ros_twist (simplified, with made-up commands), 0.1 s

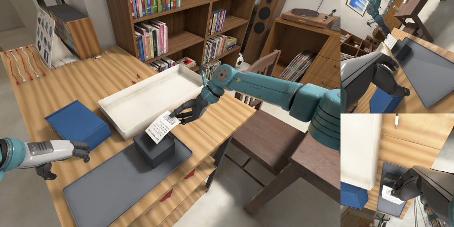R 554 -14 153, -20 95 -26, 5 -25 -97, 0, tips 15 40 124, 20 50 125, 5 51 125. L 353 271 172, 13 11 -99, -64 77 1, 70, tips 15 -4 125, 21 -89 125, 4 -89 126. Base. Head 0 46. Camera 140 -2 597, 70 0 -72, 0 -100 0

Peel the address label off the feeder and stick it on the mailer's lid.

right_twist: {linear: {x: 0.000, y: 0.000, z: 0.000}, angular: {x: 0.00, y: 0.00, z: 0.00}}
right_gripper: {position: 0.000}
right_thumb: {thumb_x: 0.000, thumb_y: 0.000, thumb_z: 0.000}
right_index: {index_x: 0.000, index_y: 0.000, index_z: 0.000}
right_middle: {middle_x: 0.000, middle_y: 0.000, middle_z: 0.000}
left_twist: {linear: {x: 0.000, y: 0.000, z: 0.000}, angular: {x: 0.00, y: 0.00, z: 0.00}}
left_gripper: {position: 0.070}
left_thumb: {thumb_x: 0.000, thumb_y: 0.000, thumb_z: 0.000}
left_index: {index_x: 0.000, index_y: 0.000, index_z: 0.000}
left_middle: {middle_x: 0.000, middle_y: 0.000, middle_z: 0.000}
cmd_vel: {linear: {x: -0.155, y: 0.153}, angular: {z: -0.19}}
head: {pan: 0.00, tilt: 0.00}
